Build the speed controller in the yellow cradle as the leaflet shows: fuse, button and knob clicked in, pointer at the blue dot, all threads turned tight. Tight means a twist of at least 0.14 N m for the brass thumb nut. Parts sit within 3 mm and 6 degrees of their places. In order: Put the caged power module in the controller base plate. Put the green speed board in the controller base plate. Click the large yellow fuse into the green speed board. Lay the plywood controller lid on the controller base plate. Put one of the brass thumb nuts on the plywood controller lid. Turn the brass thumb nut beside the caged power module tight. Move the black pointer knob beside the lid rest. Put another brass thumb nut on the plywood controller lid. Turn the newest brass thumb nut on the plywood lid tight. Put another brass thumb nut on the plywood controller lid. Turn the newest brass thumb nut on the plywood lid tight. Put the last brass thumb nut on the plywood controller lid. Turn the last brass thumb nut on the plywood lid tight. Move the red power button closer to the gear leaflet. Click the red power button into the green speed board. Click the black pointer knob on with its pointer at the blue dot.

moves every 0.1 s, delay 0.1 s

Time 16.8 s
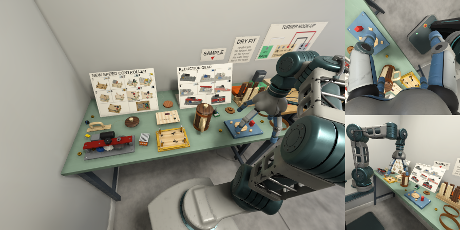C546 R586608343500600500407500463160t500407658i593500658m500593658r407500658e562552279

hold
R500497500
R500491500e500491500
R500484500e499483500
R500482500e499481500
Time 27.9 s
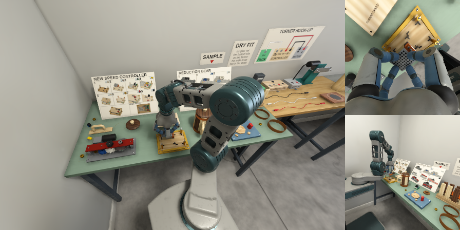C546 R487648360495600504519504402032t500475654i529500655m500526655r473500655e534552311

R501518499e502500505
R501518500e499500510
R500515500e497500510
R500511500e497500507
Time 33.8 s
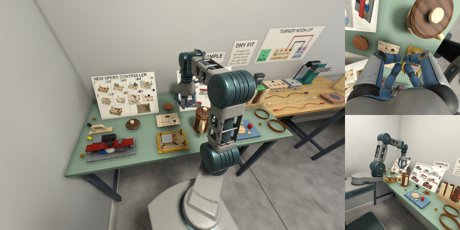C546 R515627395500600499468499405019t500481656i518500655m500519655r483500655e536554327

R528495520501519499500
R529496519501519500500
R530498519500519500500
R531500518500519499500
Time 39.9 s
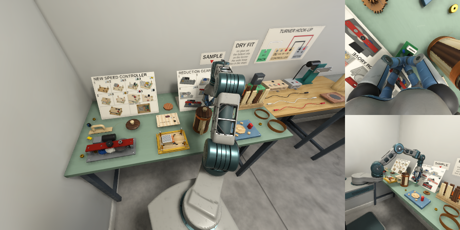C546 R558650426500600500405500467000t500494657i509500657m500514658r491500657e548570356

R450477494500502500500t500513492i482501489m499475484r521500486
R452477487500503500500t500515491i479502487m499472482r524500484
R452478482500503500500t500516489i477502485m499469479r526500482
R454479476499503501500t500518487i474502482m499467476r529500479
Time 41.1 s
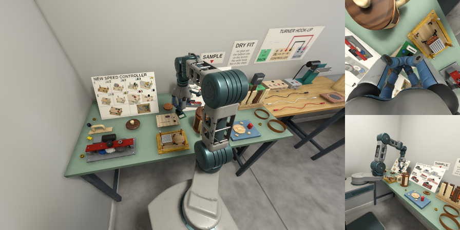C546 R508632391500600501402500480000t500494656i509500657m500513658r491500657e531553324

R499515454i475503484m497468477
R502516462i475503484m497468477
R504514471i475503484m497467477
R503513483i475503484m497467477
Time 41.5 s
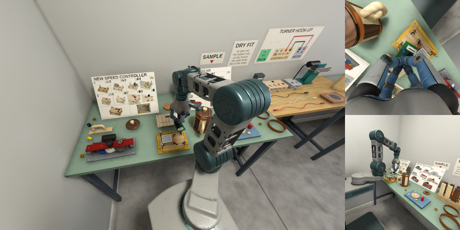C546 R507638372500600501402500481000t500494656i509500657m500513658r492500657e537552309

R501511494i475504483m497467476
R500507499t500516491i478504486m497470480r526500483
Rt500513493i483504490m496475484r521500487
R501500500i484504490m496475484
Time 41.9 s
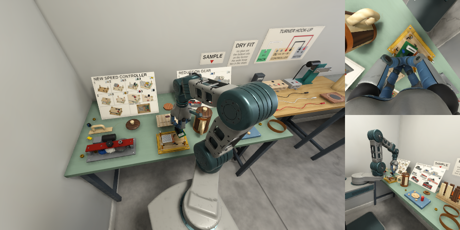C546 R507643368500600500402500480000t500494656i509500657m500513658r491500657e538552307

Ri484504490m496474483
Ri483505490m496474483
Ri484505490m496474483
Ri484505490m496473482
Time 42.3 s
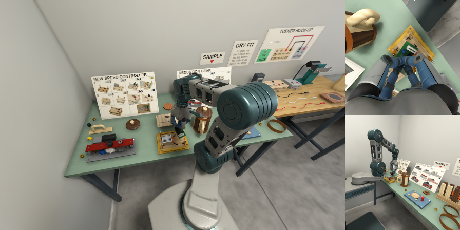C546 R508643368500600500402500480000t500494657i509500657m500513658r491500658e538552307

Ri484505490m496473482
Ri484505490m495473482
Ri484505490m495473482
R500500500500501500500i484505491m495473482
R500500500500503502500i484505491m495473482
R501501500500505504500i484506491m495473482
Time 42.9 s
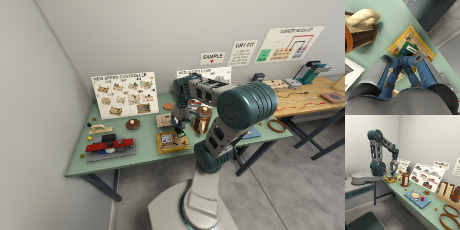C546 R508643368500600500402500481000t500494657i509500657m500513658r491500657e538552307

R503503500500508506500i485506491m495473482
R503505499500510508500i485506491m495473482
R504510499500511509500t500514491i483506490m495471481r523500485
R504515499500511508500i483506490m495471480
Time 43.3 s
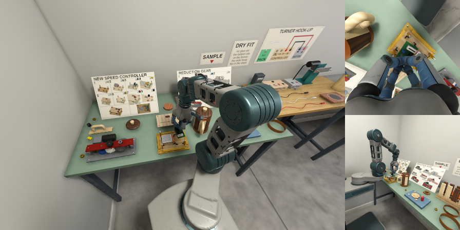C546 R508644368492600501401492492000t500494657i509500657m500513658r491500657e540552306

R502520500500508506500t500515490i481506488m495469478r525500483
R501522500t500517489i478506486m495466476r528500481
R500520499t500518488i477506484m495465474r529500479
R500515499i477506485m495466475
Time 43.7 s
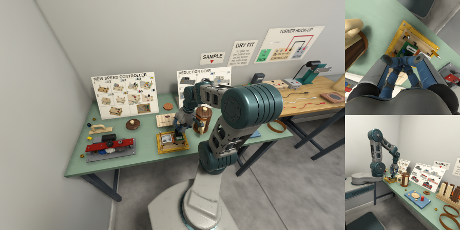C546 R509652368484599502401484503000t500494656i509500657m500513658r491500657e540552307

R500509500i477506485m495466475
R500505500t500516490i481506488m495469478r526500482
R500503500t500514492i484506491m495472481r523500485
R500502500t500513493i486506493m495474483r521500487
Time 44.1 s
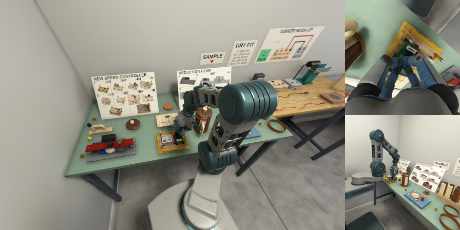C546 R509657367484599502401484503000t500494656i509500657m500513658r492500657e539552310

R500501499i486506492m495472481e505500502
Ri487506492m495471480e506500502
R501500499498500500500t500513492i486506492m495471480
R500501501497500499500t500512493i486507492m494472481
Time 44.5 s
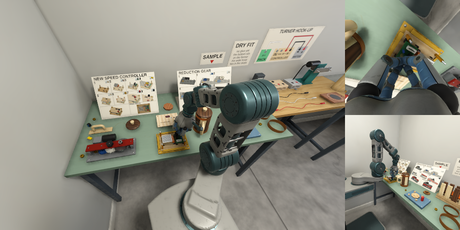C546 R509657367484599502401484503000t500494657i509500657m500513658r491500657e541552311

R499502502497500499500i486507492m494472480
R500502502497500500500i486507492m494471480
R501501501498500500500i486507492m494471480
R502500502499500499500i486507492m494472480
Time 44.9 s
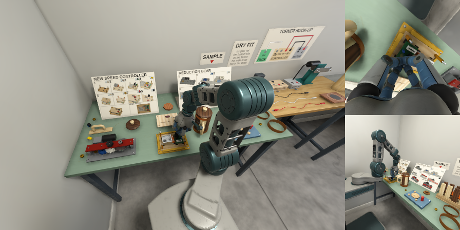C546 R509658368484599498401485503000t500494657i509500657m500513658r491500657e540552314

R500500501500500497500i487507492m494471480
R498501500501500495500i487507493m494472481
R496502499501500493500i487507493m494471481
R496502499501500493500i487507492m494472481
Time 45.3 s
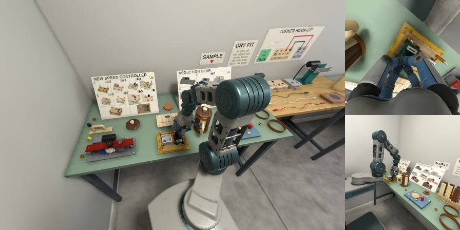C546 R509658368488599498401488504000t500494657i509500657m500513658r491500658e538552315

R497502499501500495500i487507492m494472481
R498503499i487507493m494472481
Ri487507493m494472481
Ri487507493m494471481
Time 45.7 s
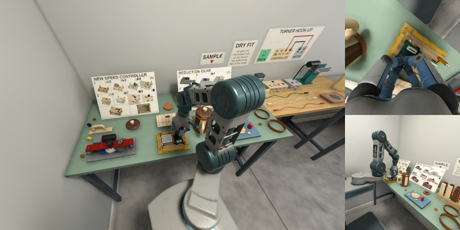C546 R508660368495600499400495503000t500494657i509500657m500513658r491500658e536552316

Ri487507493m494473482r522499486
Ri487507493m494472481r521500487
Rt500509495i490503495m497478487r516500491
Rt500503498i497502498m498492496r506500497
Rt500499500i501500500m500501500r499500500
Rt500497500i503500500m500503500r497500500
Rt500495500i505500500m500504500r495500500
Rt500486500i513500500m500511499r487500499
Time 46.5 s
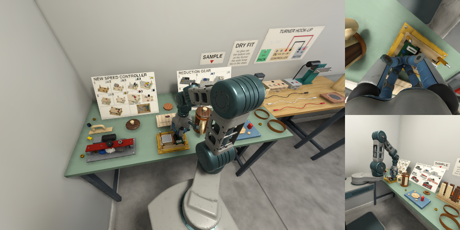C546 R508660368495600499400495503004t500493657i511500657m500516659r490500658e536552316

Ri510500500m500509499r490500499
Ri506500500m500503499
Ri501500500m500498500
Rr497500501
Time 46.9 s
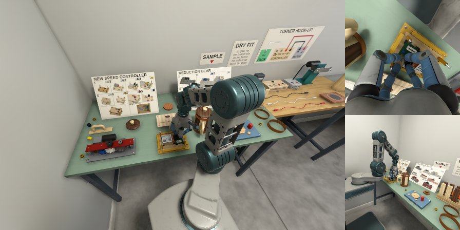C546 R508660368495600499400495503026t500479657i522500657m500524657r481500656e536552316

hold
R500494500r497500502
R501487500r496500502
R502478499r498500501
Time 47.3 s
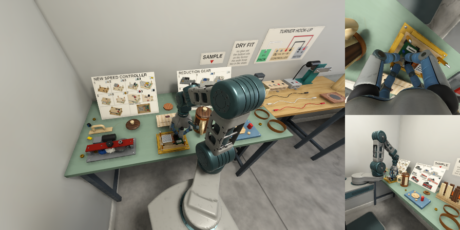C546 R508659367495600499400495503024t500479657i521500657m500521658r479500657e536552315

R505472497r501500500
R512469493500503499500e517501477
R520469488500507498500
R524475486500508497500
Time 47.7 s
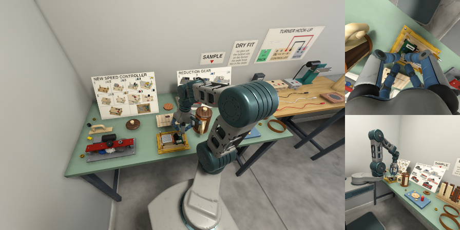C546 R510648366496600500400496505024t500479657i521500657m500521658r478500658e541552307

R522483487500508497500
R516491490499506498500
R512495493499503498500
R506498497
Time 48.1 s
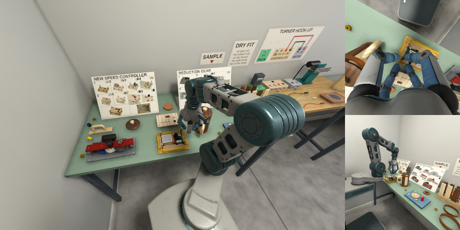C546 R519640361499600500401499516024t500479657i521500657m500521658r479500658e547553297

hold
hold
hold
B500500505
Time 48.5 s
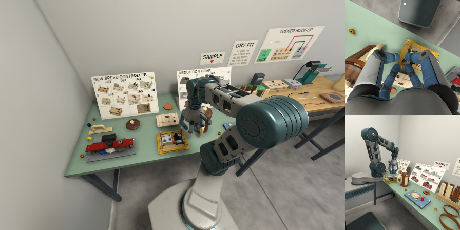C546 R521639360500600500401500516024t500479657i521500657m500521658r479500658e547554296

B499500512
B498500522
B498500531
B497500540
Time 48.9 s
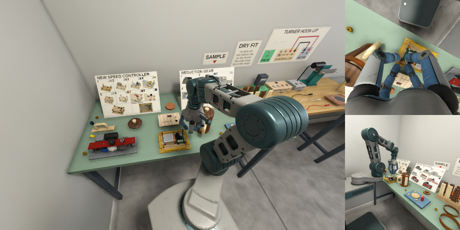C546 R521639360500600500401500516024t500479657i521500657m500521658r479500658e547554296

R499500500 B497500547
B496500553
B496500559
B495500565
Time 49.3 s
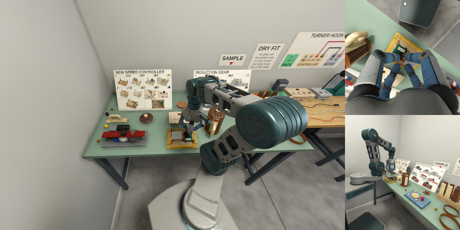C546 R521639360500600500401500516024t500479657i521500657m500521658r479500658e547554296

B495500571
B495500575
R499500500 B494500578
B494500580
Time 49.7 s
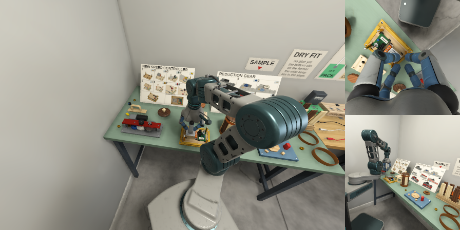C546 R521639360500600500401500516024t500479657i521500657m500521658r479500658e547554296

B494500581
B494500582
B494500581
B494500579
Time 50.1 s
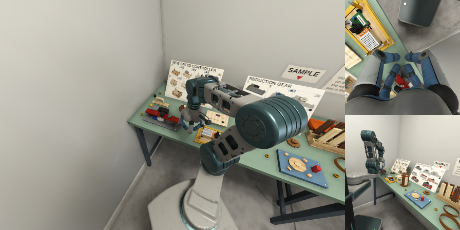C546 R520639360500600500401500516024t500479657i521500657m500521658r479500658e547554296

B494500576
B495500573
B495500568
B495500563
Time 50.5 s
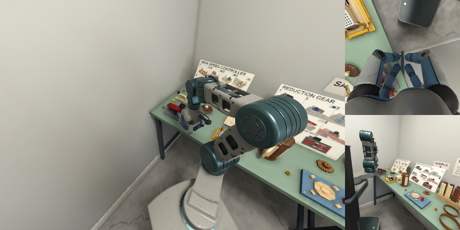C546 R520639360500600500401500516024t500479657i521500657m500521658r479500658e547554297

R501500500 B496500556
B496500549
B497500541
B497500533
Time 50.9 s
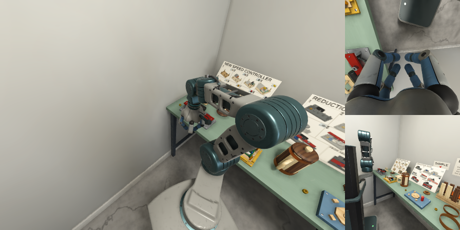C546 R521639360500600500401500516024t500479657i521500657m500521658r479500658e547554296

B498500524
R501500500 B499500516
hold
R501500500 B505500501
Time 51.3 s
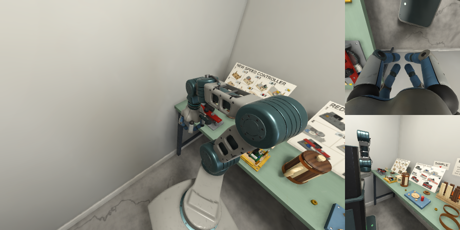C546 R521639360500600500401500516024t500479657i521500657m500521658r479500658e547554296

B516500499
B529500498
B541500497
B550500497
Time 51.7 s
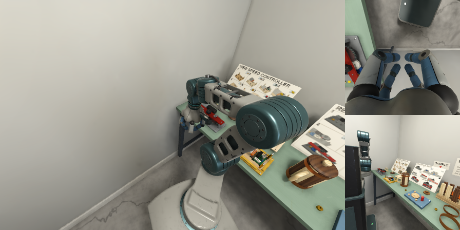C546 R521639360500600500401500516024t500479657i521500657m500521658r479500658e547554297

B557500498
B561499498
B561499499
B559500500
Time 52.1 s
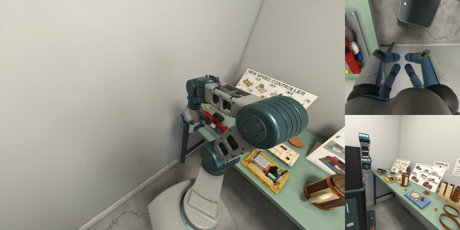C546 R521639360500600500401500516024t500479657i521500657m500521658r479500658e547554296

B554500502
B545500500
B534500500
B522500500
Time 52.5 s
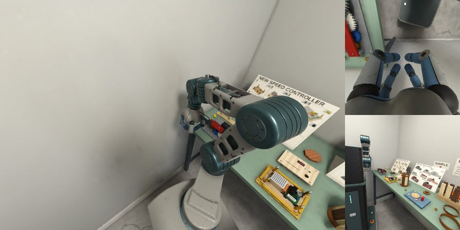C546 R521639360500600499401500516024t500479657i521500657m500521658r479500658e547554296

hold
B502500496
B501500489
B502500479
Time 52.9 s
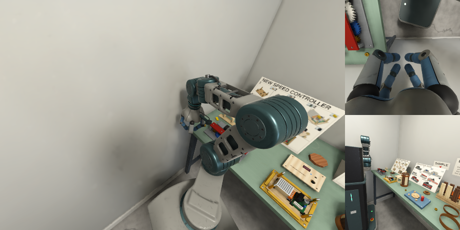C546 R521639360500600500401500516024t500479657i521500657m500521658r479500658e547554297

B502500469
B503500461
R501500500 B504500454
B505499447
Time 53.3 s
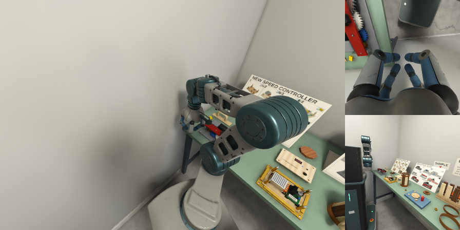C546 R521639360500600500401500516024t500479657i521500657m500521658r479500658e547554297

B506499440
B506499435
B507499430
B507499426
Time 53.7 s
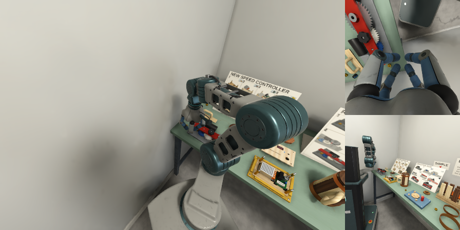C546 R521639360500600500401500516024t500479657i521500657m500521658r479500658e547554296

R501500500 B507499423
B508499421
B508499419
B508499419
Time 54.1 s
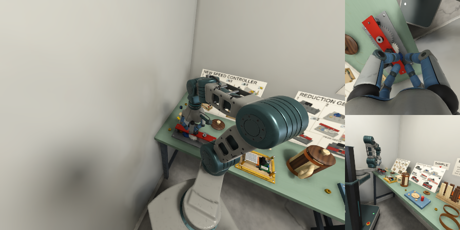C546 R521639360500600500401500516024t500479657i521500657m500521658r479500658e547554296

B508499420
B507499422
B507499425
B507499429
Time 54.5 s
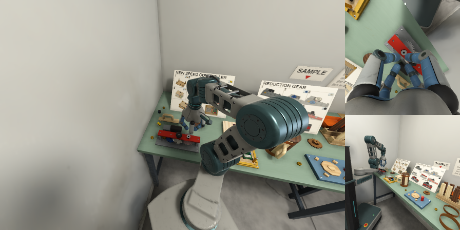C546 R521639360500600500401500516024t500479657i521500657m500521658r479500658e547554296

B506499433
B506499438
B505499444
R499500500 B504499452
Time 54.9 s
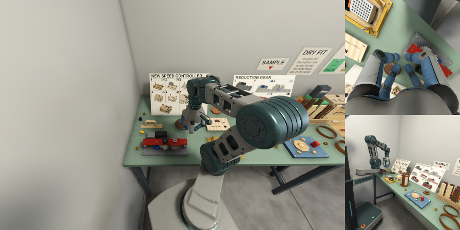C546 R521639360500600500401500516024t500479657i521500657m500521658r479500658e547554296

B504499459
B503499466
B502499475
B502499484
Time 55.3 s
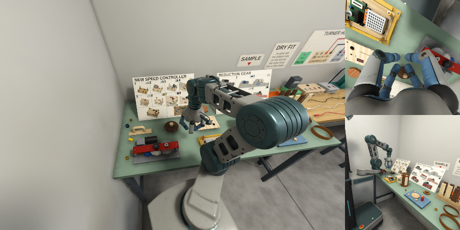C546 R521639360500600500401500516024t500479657i521500657m500521658r479500658e547554296

R499500500 B501499492
hold
hold
hold
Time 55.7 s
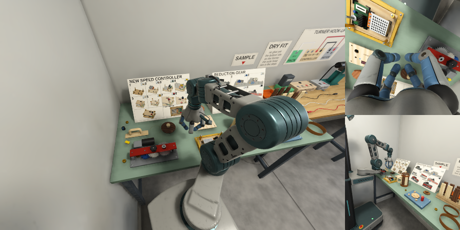C546 R521639360500600500401500516024t500479657i521500657m500521658r479500658e547554296

hold
R495500504t500491500i509500500m500509500r491500500 B500500500
R489500508t500489500i511500500m500511500r489500500
R480500513500498500500
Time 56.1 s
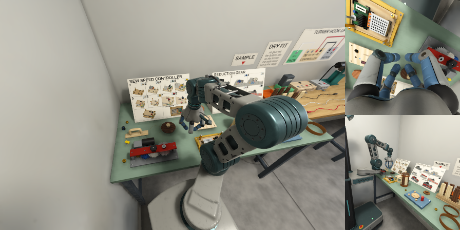C546 R520639361500600500401500516027t500477657i523500657m500523658r478500658e547554297

R473500515500495500500
R465500517500489500500
R458500517500483500500
R453500515500478500500
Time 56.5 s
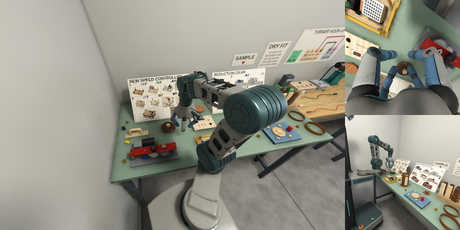C546 R509639367501600499400501508045t500468657i532500657m500532658r468500658e541552306

R453501512501475501500
R455502509501473501500
R458502507501473501500
R459502505500473500500
